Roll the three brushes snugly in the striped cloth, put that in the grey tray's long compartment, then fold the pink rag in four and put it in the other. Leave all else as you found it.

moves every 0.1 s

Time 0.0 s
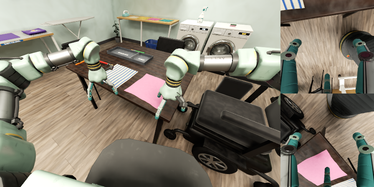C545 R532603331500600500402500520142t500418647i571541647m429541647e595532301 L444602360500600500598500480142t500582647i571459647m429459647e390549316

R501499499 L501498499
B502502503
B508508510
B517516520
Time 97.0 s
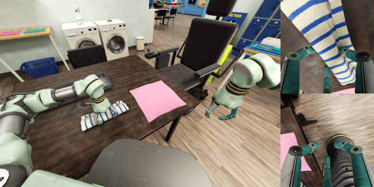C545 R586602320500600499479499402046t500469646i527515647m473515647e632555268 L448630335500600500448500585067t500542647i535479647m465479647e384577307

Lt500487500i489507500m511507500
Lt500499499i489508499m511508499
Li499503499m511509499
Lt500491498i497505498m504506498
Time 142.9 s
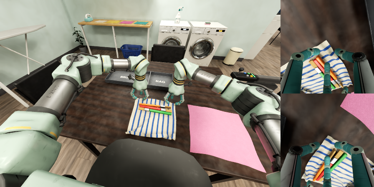C545 R551625360500600500480500402046t500469647i527516647m473515646e593565304 L499625370500600500520500598046t500531646i527485647m474485646e439551335

R499514497 L498514498
R499515497 L498515499
R499513498 L499513499
R499511498 L499511499
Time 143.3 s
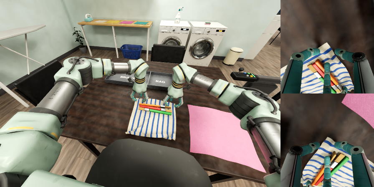C545 R551630359500600500480500402046t500469647i527516647m473515646e593569303 L498630370500600500520500598046t500531646i527485647m474485646e439554335

hold
hold
L500500499
hold
hold
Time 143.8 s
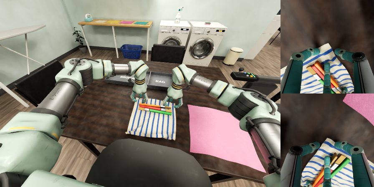C545 R550631359500600500480500402046t500469647i527516647m473515646e593570303 L498631370500600500520500598046t500531646i527485647m474485646e439555335

R500500499
L500500498
R500501499 L500502498
L499503498
R500501498t500505500i496497500m504498500 L499502499t500496500i496502500m504502500
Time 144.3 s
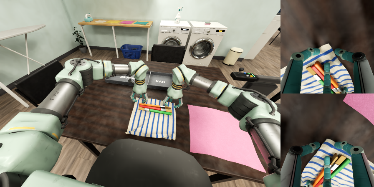C545 R551631360500600500480500402046t500469647i527516647m473515646e593570303 L499632370500600500520500598046t500531646i527485646m474485646e439556336

hold
R500500499t500505500i495497500m504498500 Lt500496500
Rt500505500i496498500m504498500 L500502499t500496500i496502500m504502500
R500501500t500505500i496498500m504498500 Lt500496500m504502500
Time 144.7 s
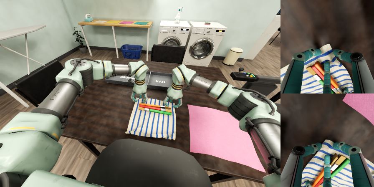C545 R551632360500600500480500402035t500475647i522512646m477513647e593570303 L498632371500600500520500598037t500526646i523487646m477486646e439556336

Rt500505500i496498500m504498500 Lt500496500i497502500m504502500
Rt500505500i496498500m504498500 Lt500496500i497502500m504502500
R500502499t500505500i496498500m505498500 Lt500496500i497502500m504503500
Rt500505500i496498500m505497500 Lt500496500i497502500
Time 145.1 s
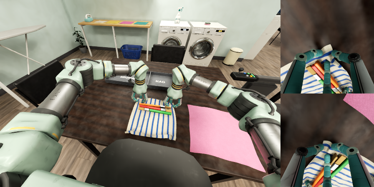C545 R550632360500600500480500402025t500482647i517510646m480511647e593570303 L499632370500600500520500598029t500521646i519489646m479488647e439556336

Rt500505500i496498500m505497500 Lt500496501i497502501m499500500
Rt500505500i496498500m500500499 Lt500496501i497502501m500499500
Rt500505500i496498500 L498503500500500501500t500495500i496502500
Rt500505500i496498500 Lt500494500i496502500
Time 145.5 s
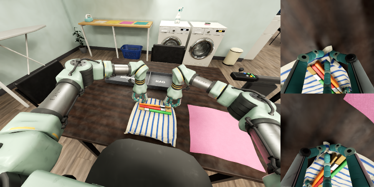C545 R550632360500600500480500402017t500488647i513508646m481511646e593571303 L499632371500600500520500598023t500516647i515491646m478488647e439556336

Rt500505500i497498500 L499502499t500494500i496502500
Rt500505500i497497500m500501500 L499502499t500495500i497502500
R501502499t500505500i497497501 Lt500494499i497502500
Rt500505500i497497501 Lt500494499i497502500
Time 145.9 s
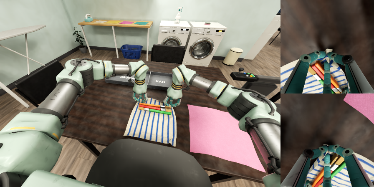C545 R550632360500600500480500402011t500493647i509506647m480512646e593571303 L499632371500600500520500598015t500509647i511493646m478487646e439556336

Rt500506499i500499500 Lt500495500i497502500
Rt500504498i497497498m503498499 Lt500495500i496502500
R500502499t500509495i490493494m510494497 Lt500494499i500501500
R500502498t500513492i484489490m515491493 Lt500496498i496503498m504503499
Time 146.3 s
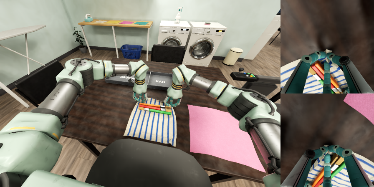C545 R551632360500600500480500402008t500495647i508507647m483510645e593570303 L499632371500600500520500598012t500505648i510493647m479487647e439556336

Rt500515492i483488489m514492493 Lt500491495i490508494m511507496
Rt500514492i483487489 Lt500486492i484511490m516510493
Lt500485491i483512489m514508492
Lm509505495
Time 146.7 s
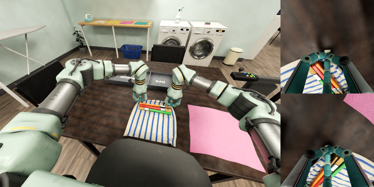C545 R550632360500600500480500402001t500496647i507507646m489507643e593570303 L499632371500600500520500598004t500504647i509492646m488493643e439556336

R500502499 Li483513489
hold
hold
Rt500513493
hold
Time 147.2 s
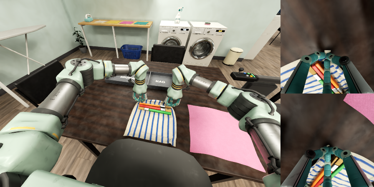C545 R550632360500600500480500402000t500498646i502507645m490507643e593571303 L499632371500600500520500598004t500504647i509492646m488493643e439556336

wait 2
R499493497 L500494496
R498485495 L500485494
R497476493t500513492 L500476492
R496470490 L499470489500500499500
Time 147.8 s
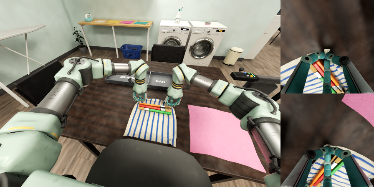C545 R550629358500600500480500402000t500497646i502508645m489507643e593569303 L499629369500600500520500598004t500504647i509492646m488493643e438554335

R496468486 L498469485
R496470483 L497470483
R496472480 L496472481
R496475478 L496475478
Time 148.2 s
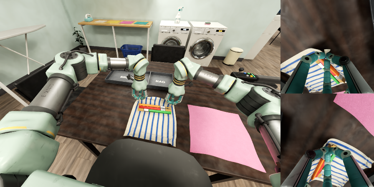C545 R549620354500600500480500402000t500497646i502508645m489507643e597563302 L498620365500600500520500598004t500504647i509492646m488493643e435548335

R495479474 L495480475
R495485471 L494485471
R494492469 L493491469
R494497468 L494497468
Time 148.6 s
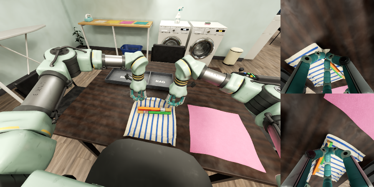C545 R547614346500600500480500402000t500497646i502508645m489507643e600561300 L496614357500600500520500598004t500504647i509492646m488493643e430544334

R494500471 L494500471
R495501476 L496501476
R497500484 L497500484
L498500492499500500500
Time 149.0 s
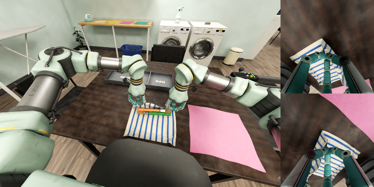C545 R546615338500600500480500402000t500497646i502508645m489507643e603562298 L495615349500600500520500598004t500504647i509492646m488493643e427544333

hold
L500499498
hold
hold
hold
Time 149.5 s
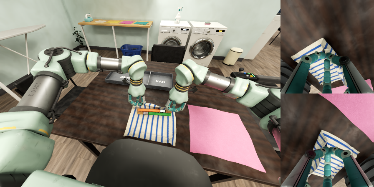C545 R546615337500600500480500402000t500497646i502508645m489507643e603562298 L495615348500600499520501598004t500504647i509492646m488493643e426544333

hold
R498503493 L499503494
R497507486 L498508489
R496511479 L497513483
R495513476 L496514481
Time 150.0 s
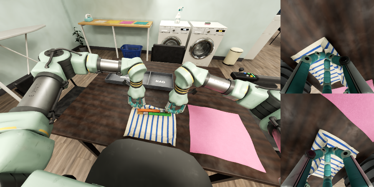C545 R545617334500600500480500402000t500497646i502508645m489507643e604564297 L494617346500600499520500598004t500504647i509492646m488493643e426546333

R495514477 L496515481
R496516479e503518495 L497515484
R496516482e502520495 L497516486
R497517484e502519495 L498516488
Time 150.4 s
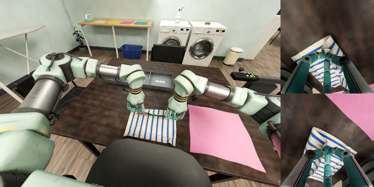C545 R543622328500600500480500402000t500497646i502508645m489507643e606569296 L493622340500600499520501598004t500504647i509492646m488493643e424549333

R497516487 L498515490501500500500
R498515489 L498514490
R499511493
R499505496 L499504496
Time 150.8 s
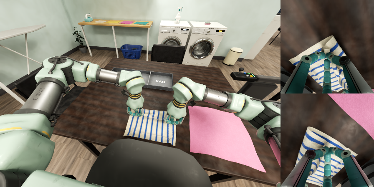C545 R543627324500600500480500402000t500497646i502508645m489507643e606573295 L493627338500600500520500598004t500504647i509492646m488493643e424552333

hold
hold
hold
L500499499
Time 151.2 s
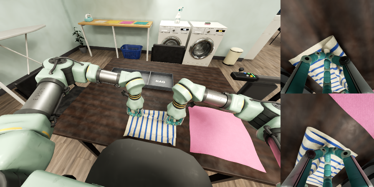C545 R543627324500600500480500402000t500497646i502508645m489507643e606573294 L493627338500600500520500598004t500504647i509492646m488493643e424553333

R500499499
Ri487489491
Rt500506495i494492494m504496498 Lt500494495i490509493m505503498
Rt500491499i506500499m497500501 Lt500508499i501503498m498499501
Rt500482500i515505501m492504503 L500499499500500501500t500517500i509498500m493496503
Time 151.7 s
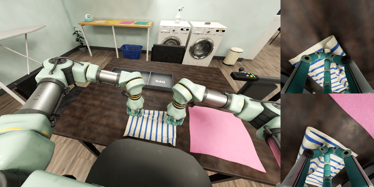C545 R543627324500600500480500402004t500492646i505507644m488506643e606573294 L493627337500600500520500598007t500508646i510494645m488493644e424553333

R500497499t500491501i508501502m499501504 L500498499t500509501i504499501m499499504
R500491497t500489501i512504502m494504503 L499491497t500513500i510495501m493496502
R499484495i507501501 L499483494t500506500i505497500m497498500
R496482488t500487500i513506500m489506500 L497481485t500512500i511494500m490494500
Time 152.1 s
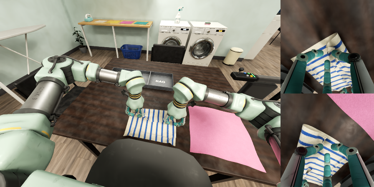C545 R542625323500600500480500402027t500478647i518511646m482511647e606572294 L492625337500600500520500598028t500523646i519489646m481489646e424551333

R493484480t500490500m491505500 L495484476t500509500i509495500m491495500
R490492471i507504500 L493493465
R487499465m497502500 L492500459
R486505461 L492505455
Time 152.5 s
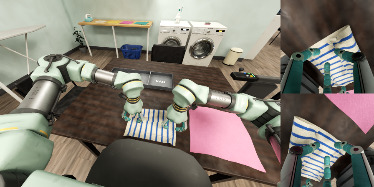C545 R539623315500600500480500402045t500469647i526515646m474515647e606571295 L490623326500600500520500598045t500531646i526485646m473485646e422550333

R485507461 L492507455
R487507466 L493506460
R490505474 L494504469
R494503483 L496502480
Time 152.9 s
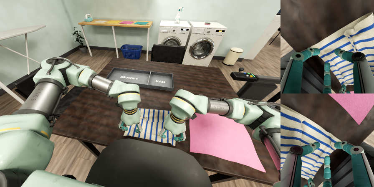C545 R535625305500600500480500402045t500469647i527515646m473515647e604575296 L488625315500600500520500598045t500531646i527485646m473485647e422553333

hold
hold
hold
hold
R500505497 L498506497
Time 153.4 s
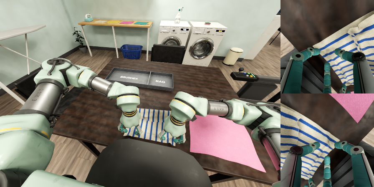C545 R535625304500600500480500402045t500469647i527515646m473515647e604576296 L488625313500600500520500598046t500531646i527485646m473485647e422554333

R500512495 L495512496
R500516494 L494516495
R500515495 L495515496
R500510497 L498510497500500499500
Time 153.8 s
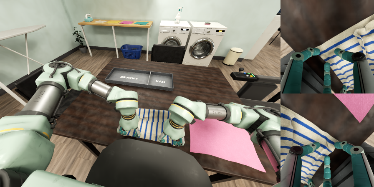C545 R535630302500600500480500402045t500469647i527515646m473515647e604579295 L486630312499600500520500598046t500531646i527485646m473485647e421557333

hold
L500501499
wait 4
L500499500
hold
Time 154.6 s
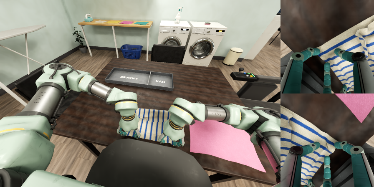C545 R535631302500600500480500402045t500469647i527515646m473515647e604580294 L486631312500600500520500598046t500531646i527485646m473485647e421558332

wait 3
R500500499 L500500499
R500501499 L500501499
R500502499 L500502499
R500502499t500504500i497498500m504498500 L500502499t500497500i497502500m503502500
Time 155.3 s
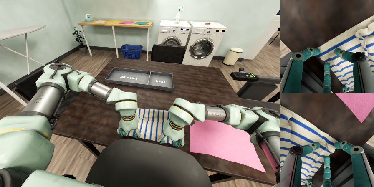C545 R535631302500600500480500402045t500469647i527515646m474515647e604580294 L486632312500600500520500598045t500531646i527485646m473485646e421558332

R500502499t500505500i496498500m505497500 Lt500496500i496502500m504502500
Rt500505500i496498500 Lt500496500
Rt500505500i496498500m505498500 Lt500496500i497502500m504502500
Rt500505500i496498500m505498500 Lt500496500i497502500m504502500
